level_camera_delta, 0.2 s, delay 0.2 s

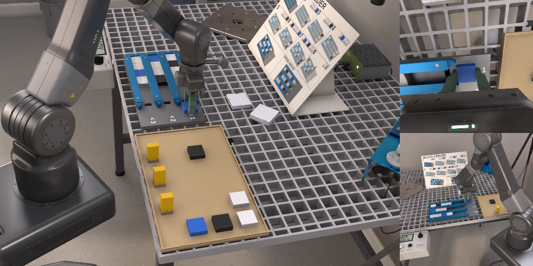R 27 878 1198, 0 100 0, 25 0 -97, 39. Camera 1771, 4 63 77, 100 -6 0

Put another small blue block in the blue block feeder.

R500502500500500500513
